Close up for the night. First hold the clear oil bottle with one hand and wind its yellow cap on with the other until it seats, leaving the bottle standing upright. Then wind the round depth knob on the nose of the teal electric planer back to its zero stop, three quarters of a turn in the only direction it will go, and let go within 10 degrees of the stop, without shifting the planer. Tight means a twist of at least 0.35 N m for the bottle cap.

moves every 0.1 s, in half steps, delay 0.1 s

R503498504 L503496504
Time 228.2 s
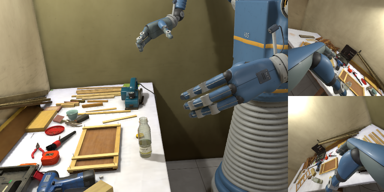C520 R511556640493540409402516515154t526483696i537667699m507668700r478668694e588437737 L543573456430545555562502578154t526517696i537333699m507332700r478331694e626448476

hold
Li502500500m501500500r500517502
Li503500500m502500500r500566490
R502496501 Li504500500m503500500r502593454
Lm503500500r504577417
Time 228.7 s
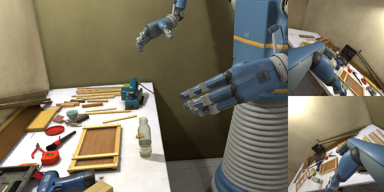C520 R511556640493540409402516515154t526483696i537667699m507668700r478668694e588437737 L543573456430545555562502578154t526517696i540333699m509332700r478401680e626448476

L502496501r504534428
R503498504
R503498504 Lr500500489
hold
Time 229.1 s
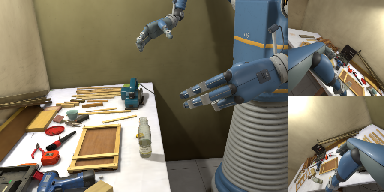C520 R511556640493540409402516515154t526483696i537667699m507668700r478668694e588437737 L543573456430545555562502578154t526518696i541333699m511332700r482435607e626448476

Lr500500499
Ri501500500m501500500r500484502
Ri503500500m502500500r500434490
Ri504500500m503500500r502407454
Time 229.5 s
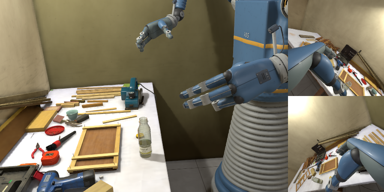C520 R511556640493540409402516515154t526483696i539667699m508668700r478620690e588437737 L543573456430545555562502578154t526518696i541333699m511332700r482435607e626448476

Rm503500500r504422417
Rr504466428
hold
Rr500500489
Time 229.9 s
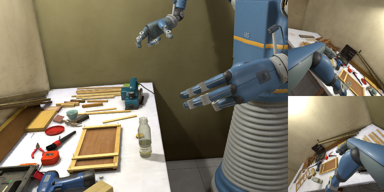C520 R511556640493540409402516515154t526482696i541667699m511668700r482565609e588437737 L543573456430545555562502578154t526518696i541333699m511332700r482435607e626448476

Rt500501500i501498501m500499500r500500497 Lt500499500i500501501m500501500
R501498498t500509502i501487501m500491500 L498496508498502499500t500491502i500513501m500509500
R500502491503500499500t500514502i500485501m500488500 L493500514494504499500t500486502i500515501m500512500
R495506478507500499500t500514502i500489500m500488500 L485506528486508496500t500486501i500511500m500512500
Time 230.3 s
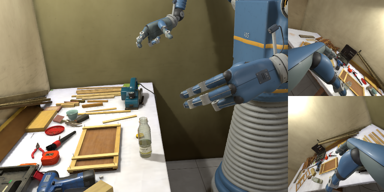C520 R511556639493540409402516515141t526490698i542654700m511660700r482565607e588437736 L542573457430546555563503578141t526510698i541346700m511341700r482435607e625448476

R489510466512500499500t500508500i500490499m500488500 L474512541479512492500i500510499m500512500
R485514451515502500500i500489500m500488500 L463516556473516492500i500511500m500512500
R481518436520502500500i500489500m500488500 L456520566468518489500t500500498i501511500m500512500
R479522426524502500500t500504498i500487500m500488500 L453524573464520488500t500497498i501513500m500512500
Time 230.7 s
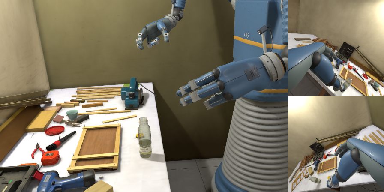C520 R508560632493547412403516516118t527499698i542641700m511644700r482565606e585433722 L537577465437557553570511571118t527501698i541359700m511356699r482435607e617447482

R476526418527502499500t500511500i500488500m500488500e490476323 L452524575462520487500t500490500i500512500m500512500
R478528415527502499500t500512500i500495500m500488500e497484318 L451526576462522487500t500488500i500512500m500512500
R477528412525504498500t500512500i500496500m500495500e503494318 L450524578464522488500t500488500i500512500m500512500
R481532414524504500500t500511500i500497500m500495500e505506328 L452526579464522488500t500489500i500512500m500512500
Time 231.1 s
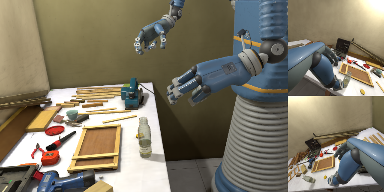C520 R504566617493560421403514519093t527511698i542631700m511630700r482565606e585429694 L529583477449573545579519558090t527489698i542374700m511371700r482435607e605445497

R484536417519504502500t500499500i500499500m500499500e503518338 L450524578464522488500t500489500i500510500m500512500
R488542422t500507500i500495500m500494499r500500498e496534352 L452526579464522488500t500489500i500505500m500505500
R495550425504502506500t500504500i500499500m500499500r500499500e483550371 L449524580463522489500t500489500i500503500m500505500
R501558428496502509500r500500501e464564408 L451526581463522489500t500489500
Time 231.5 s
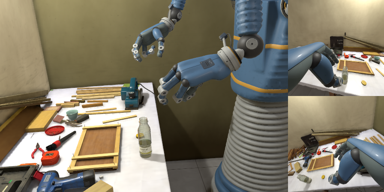C520 R501575602492567426403512521081t527519698i542627700m511627699r482564606e585433669 L519589491461586533588524541064t527473698i542384700m511383700r482435607e593445516

R507564433489504510500t500505500i500499500m500499500r500500501e440578443 L449526580463522489500t500500499m500501500
R512568437482504509500t500502500i500501500m500501500e420592478 L451530581462522487500t500493499i499505499m500506499r500500498
R515570441477502511500e408606499 L450530583462522487500t500496500i499500500m500501500r499500500
R515572443477502511500e410618495 L449534586462522487500i500499500r500500501
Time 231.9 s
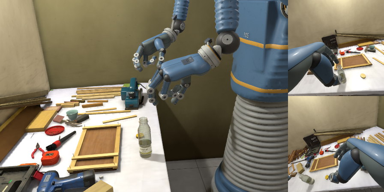C520 R502585591487560421403508522080t527522698i542627700m511628699r482565607e575446662 L512595501471594519594524525054t527467697i541387699m511387699r482435606e584448539

R518574442475502510500e414628495 L445540589464520488500t500496500i500501500m500501500r500500501
R518574442475502510500e412638509 L442552590469518486500t500499500i501499500m500499500e470544597
R517574440475502510500e418646510 L442564590475514486500e474540550
R516574443475502510500e430650498 L442574586483512485500e474542519
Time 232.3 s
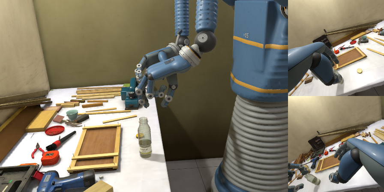C520 R504597580483548414403505522080t527522698i542628700m511628699r482565607e561467662 L502604516481598503598518510054t527465698i542386699m511385699r482435607e580454558

R516572441475502510500 L446580583492508485500e466556515
R518572442475502510500e452656493 L447584579496504485500
R517570444475502510500e456662508 L449586576500502487500
R514564451478502510500e468650507 L451582572500500487500
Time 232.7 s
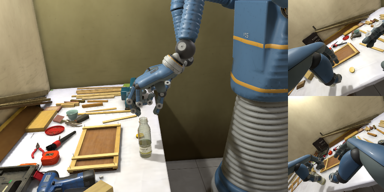C520 R507611568479532408403501522080t527522698i542628700m511628699r482565607e552492660 L492622531494600499600506506054t527465698i542385699m511385699r482435607e575463562

R512554461481502507500e482626500 L454576565501500489500
R510540469485500504500e494592495 L462560553502500492500
R508528477489500504500 L474542536500500496500
R506514487 L486522520501498498500
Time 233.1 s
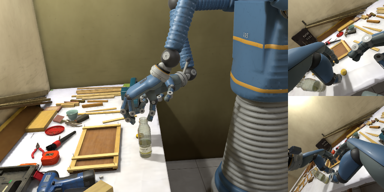C520 R508618562478524405403500523080t527522698i542628700m511628699r482565607e551510659 L487633539501600499600499506054t527465698i542385699m511385699r482435607e571473562

L493504510
R502498501
hold
hold
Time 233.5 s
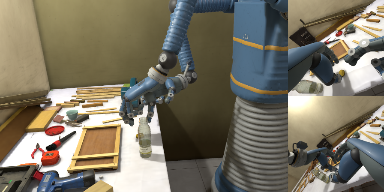C520 R508618561478523405403499523080t527522698i542628700m511628699r482565607e551512659 L486633540500600500600500506054t527465698i542385699m511385699r482435607e570474563

hold
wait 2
R503494504 L505496504
L505494504
R503494504 L505494504
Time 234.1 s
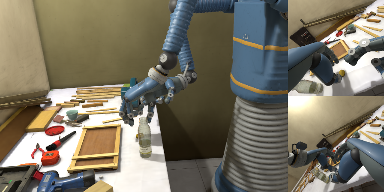C520 R508618561478523405403500523080t527522698i542628700m511628699r482565607e551512659 L486634540500600500600500506054t527465698i542385699m511385699r482435607e570474563

hold
L503496504
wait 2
L501506503
L500520500
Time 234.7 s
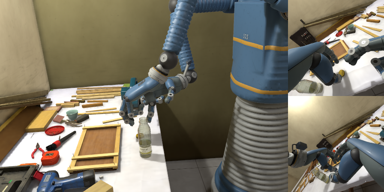C520 R508618562478523405403500523080t527522698i542628700m511628699r482565607e551511659 L486633540500600500600500506054t527465698i542385699m511385699r482435607e570474563

L498540499
L499556497
L498556499
L501552498
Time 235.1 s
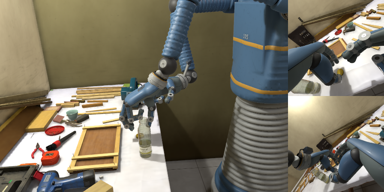C520 R508618561478523405403500523080t527522698i542628700m511628699r482565607e551511659 L485644540501600500600499506054t527465698i542385699m511385699r482435607e568481562

L500538500
L502528501
L503516504
hold
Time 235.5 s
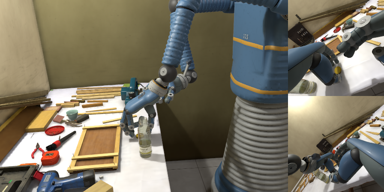C520 R508618562478523405403500523080t527522698i542628700m511628699r482565607e551511659 L485649539500600500600499506054t527465698i542385699m511385699r482435607e566487563

hold
hold
hold
L502500501
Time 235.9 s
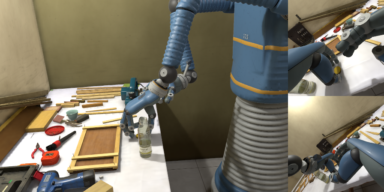C520 R508618562478523405403500523080t527522698i542628700m511628699r482565607e551511659 L485649539500600500600500506054t527465698i542385699m511385699r482435607e566488564

L502506501
L502508501
L504510502
L503508504
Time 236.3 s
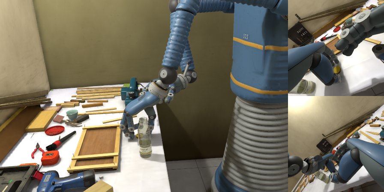C520 R508618562478523405403500523080t527522698i542628700m511628699r482565607e551511659 L485651539500600500600500506055t527465698i542385699m511385699r482435607e565489564

L503508504
L504496502
hold
hold
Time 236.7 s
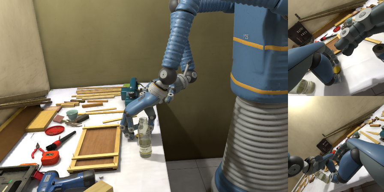C520 R508618562478523405403500523080t527522698i542628700m511628699r482565607e551512659 L485651539500600500600500506055t527465698i542385699m511385699r482435607e565489563

hold
hold
hold
hold
L503498504t500497500i500503500m500504500
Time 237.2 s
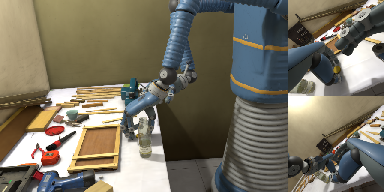C520 R508618562478523405403500523080t527522698i542628700m511628699r482565607e551511659 L485651539500600500600500506055t527465698i542385699m511385699r482435607e565489564

Lt500496500i500504500m500505500
Lt500496500i500504500
Lt500496500i500504500m500505500
Lt500496500i500504500m500505500
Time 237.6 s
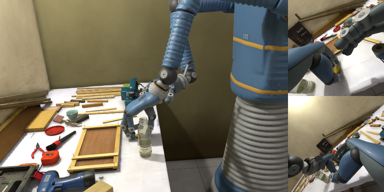C520 R508618562478523405403500523080t527522698i542628700m511628699r482565607e551511659 L485651539500600500600500506046t527462698i542390699m511390699r482435607e565489564

Li500504500m500505500
Lt500496500i500504500m500505500
Lt500496500i500504500m500505500
Lt500495500i500504500m500505500
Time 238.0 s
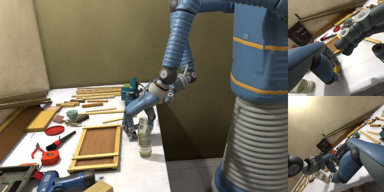C520 R508618562478523405403500523080t527522698i542628700m511628699r482565607e551511659 L485651539501600500600499506037t527459698i542395699m511397699r482435607e565489563

Lt500495500i500504500m500505500
Lt500495500i500504500m501505500
Lt500499500i500504500m501500500
Li500504500
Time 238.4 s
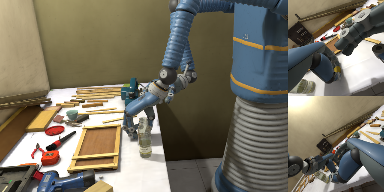C520 R508618562478523405403500523080t527522698i542628700m511628699r482565607e551512659 L485650539501600500600499506031t527457699i542400700m511401700r482435607e565489563

Li500501500
Lt500494499m499504499r500500499
Lt500489498i499502499m499505499r500500495
Lt501487497i499504498m499506498
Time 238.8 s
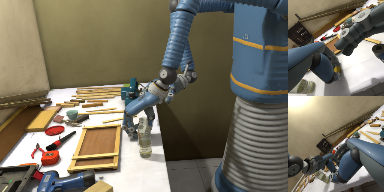C520 R508618562478523405403500523080t527522698i542628700m511628699r482565607e551512659 L485651539500600500600500506028t527455698i542400700m511401700r482435603e565489563

Li499504499r500500495
Lr500500495
Lt500490498i499505499
Lr500499496
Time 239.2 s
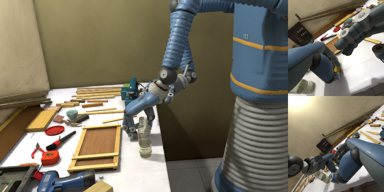C520 R508618562478523405403500523080t527522698i542628700m511628699r482565607e551511659 L485651539500600500600500506028t527454698i542400700m510401700r482435598e565489564

Lr500499496
hold
L504492502r500499496
L504478502
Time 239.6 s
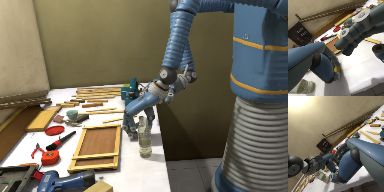C520 R508618562478523405403500523080t527522698i542628700m511628699r482565607e551511659 L485650539500600500600500506027t527454698i542400700m510401700r482434594e565489564

L503452499500496500500r500498497
L501422498502488501500
L503406495503478499500r500498498
L504408491504468495500
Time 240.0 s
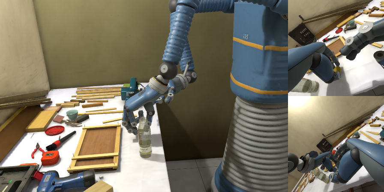C520 R508618561478523405403500523080t527522698i542628700m511628699r482565607e551511659 L485640538499600501599501513027t526454698i542401700m510401699r482432591e568480565

L506420487505460494500
L505432485507454494500
L506436483507454494500
L506436483504454495500
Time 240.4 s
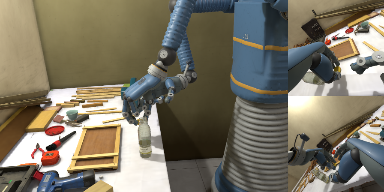C520 R508618562478523405403500523080t527522698i542628700m511628699r482565607e551512659 L486628535501600505593497537027t526454698i542401700m510401699r481431590e573470568

L504436482504454495500
L505436485504454495500
R500496496 L503436484504454495500
R497496483e498512499 L505436485505454494500
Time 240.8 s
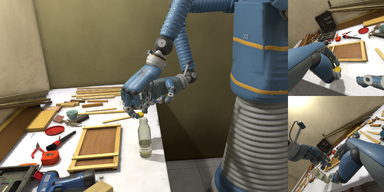C520 R508618561478523405403500523080t527522698i542628700m511628699r482565607e551512659 L486617532502600508579493562027t526454698i542401700m510401699r481431590e577464573

R491498458e496524509 L504436482504454495500
R485498433e500532496 L504436482504454495500
R478502410e503548495 L504438482504454495500
R473500392e508558482 L506438483504454495500e504494500
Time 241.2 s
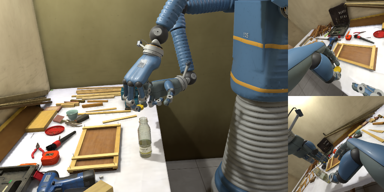C520 R505619551478523405403500522080t527522698i542628700m511628699r482565607e551516658 L487607529501599512558489581027t526454698i542401700m510401699r481431590e580459577

R472502381498502499500e512576479 L507440477504454495500e498492481
R471514378496502500500e519600474 L507448470504454495500e492494461
R476530387493502501500e526628477 L510462456507454494500e484504449
R477544403488502503500e540646472 L511476443507454494500e477516445
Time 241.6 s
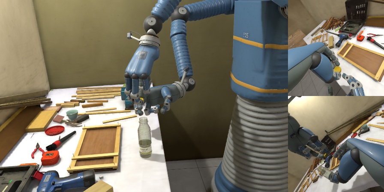C520 R499622527478519404402500522080t527522698i542628700m511628699r482565607e553531654 L488598523499599516529485594027t526454698i542401700m510401699r481431590e581455574

R483548428488502503500e546644477 L515488430507454494500e471530444
R489542453488502503500e545620479 L518498424506454496500e469536444
R496528476e534580483 L519498421504454495500e468540441
R499512493 L519498423504454495500
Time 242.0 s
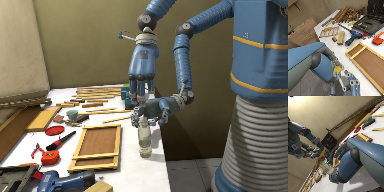C520 R497628518478513403402500522080t527522698i542628700m511628699r482565607e560551651 L490598511497598519505481598027t526454698i542401700m510401699r481431590e578458566

L518498424504456495500
R502496501500502500500 L515500430504460497500
L513500440504466497500
L511500457503474499500
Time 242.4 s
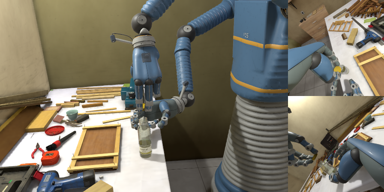C520 R497629518477513403403500523080t527522698i542628700m511628699r482565607e561552651 L492598499495598521480478595027t526454698i542401700m510401699r481431590e575462558

L508498473501484498500
hold
hold
hold
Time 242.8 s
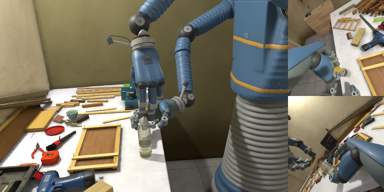C520 R497629518477513404403500523080t527522698i542628700m511628699r482565607e561552651 L493598495494597522473477593027t526454698i542401700m510401699r481431590e574464555

R500498491 L501504503
R497502474 L501516503499500502500
R492504450e539552463 L501524503499498502500
R488506437498500499500e554564455 L502526501
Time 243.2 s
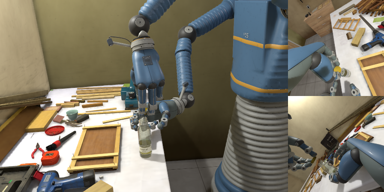C520 R496630514478512403403500523080t527522698i542628700m511628699r482565607e563555648 L493601495494597521473478594027t526454698i542401700m510401699r481431590e573465555

R487504434e560568451
R488500441e565560446 L503504504
R490498456e559548450
R495496469
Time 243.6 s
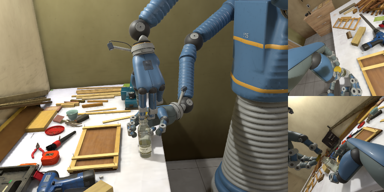C520 R493631501479511403402500522080t527522698i542628700m511628699r482565607e572564640 L493603495493598521472478593027t526454698i542401700m510401699r481431590e572467555

R499496484
hold
Lt499491498m501506498
Rt500504500i500496500m500496500
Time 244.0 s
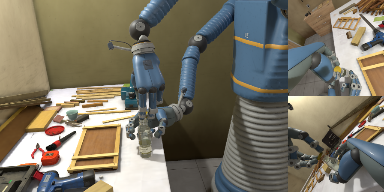C520 R492631500478512403403500523080t527522698i542628700m511628699r482565607e574566638 L493603495493598521472478593027t526454698i542401700m511401700r481431590e572467555

Rt500505500i500495500m500495500 L501496503
Ri500495500
Rt499504500i500495500m500495500
Rt499504500i500495500m500495500 L504496502
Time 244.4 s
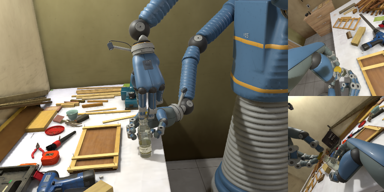C520 R492631500477512403403500523070t527527698i542622700m511623699r482565607e575566638 L493603495493598521472478593027t525455698i542401699m512401700r481431590e572467555

Rt500504500i500495500m500495500
Rt500504500i500495500m501495500
Rt500504500i500495500m501495500 Lt501491498
Rt500504500i500495500m500495500
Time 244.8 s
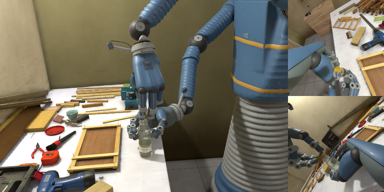C520 R492631500477512403403500523058t526531698i542615700m511616699r482565607e575566638 L493603495493598521472478593027t526455698i542401699m512401700r481431590e572467555

Rt500505500i500495500m500495500
Rt500505500i500495500m500495500
Rt500505500i500495500m500495500
Rt500501500i500499500m500499500
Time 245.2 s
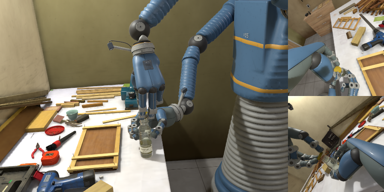C520 R492631500477512403403500523049t527535698i542610700m511611700r482565607e575566638 L493603495493598521472478593027t526455698i542401699m512402700r481431590e572467555

Rt501512497i499495498m500495498r500500498
Rt502524494i499490497m499490496r500500495
Rt502533491i498485496m499486495
Rt502531492r500500495
